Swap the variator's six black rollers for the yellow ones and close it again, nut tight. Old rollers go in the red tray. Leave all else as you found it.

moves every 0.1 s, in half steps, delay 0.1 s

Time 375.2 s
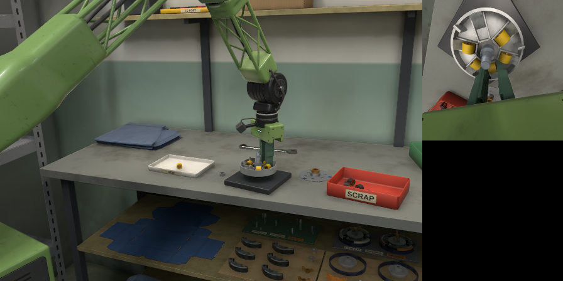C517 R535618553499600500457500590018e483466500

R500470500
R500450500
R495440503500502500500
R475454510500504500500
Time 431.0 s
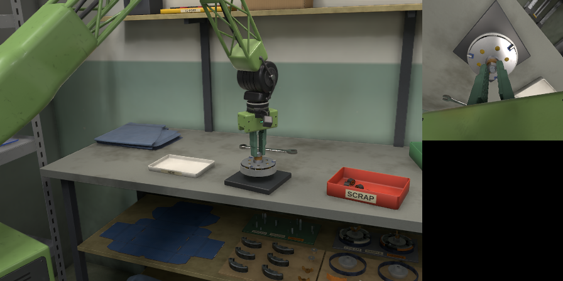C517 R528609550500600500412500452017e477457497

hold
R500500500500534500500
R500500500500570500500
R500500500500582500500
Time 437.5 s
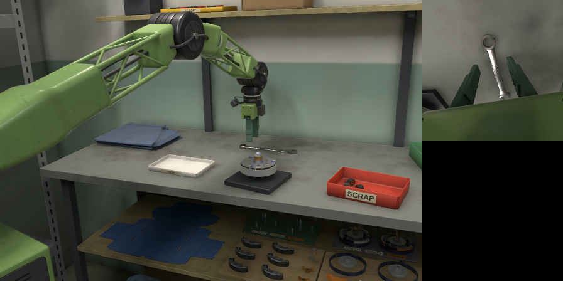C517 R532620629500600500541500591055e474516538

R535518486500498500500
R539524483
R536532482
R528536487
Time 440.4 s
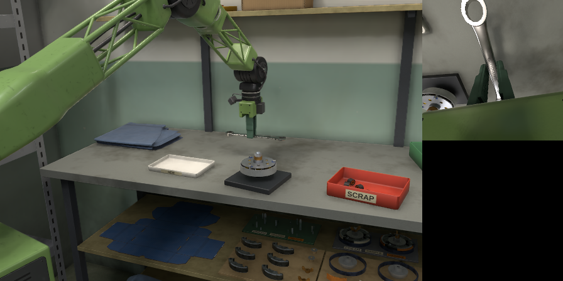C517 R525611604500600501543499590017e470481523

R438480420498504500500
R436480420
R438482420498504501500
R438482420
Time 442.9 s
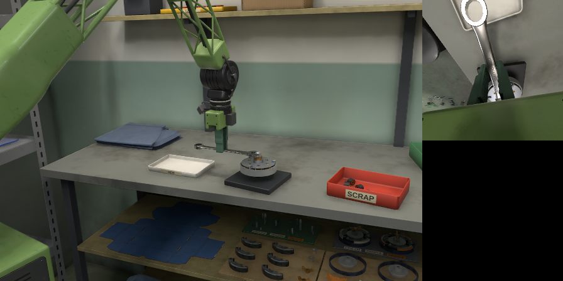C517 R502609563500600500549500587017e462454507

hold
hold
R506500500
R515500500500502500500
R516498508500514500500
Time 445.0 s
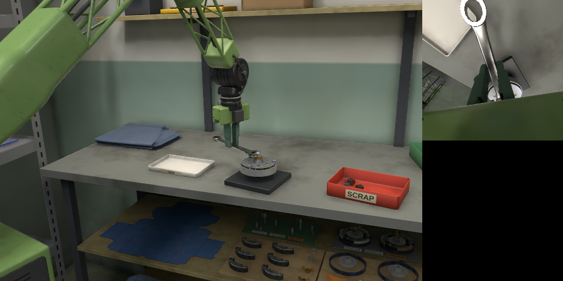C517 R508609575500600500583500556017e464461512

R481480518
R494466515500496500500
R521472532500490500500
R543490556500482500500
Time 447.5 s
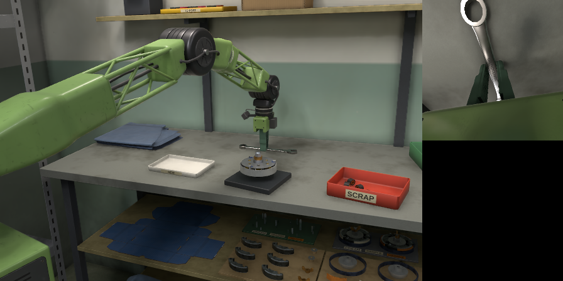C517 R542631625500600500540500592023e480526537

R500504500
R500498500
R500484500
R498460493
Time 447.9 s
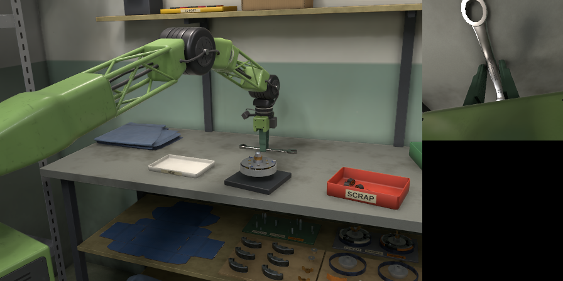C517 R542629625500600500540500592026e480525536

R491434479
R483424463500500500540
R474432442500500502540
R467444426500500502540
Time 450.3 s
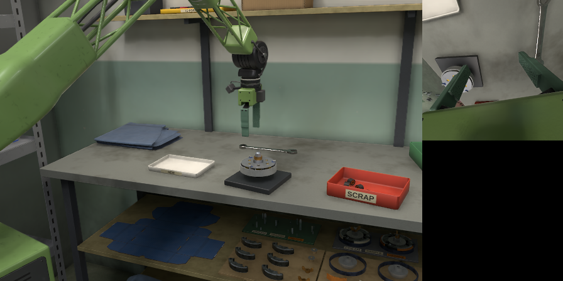C517 R527599591500600500540500592104e470469514

done
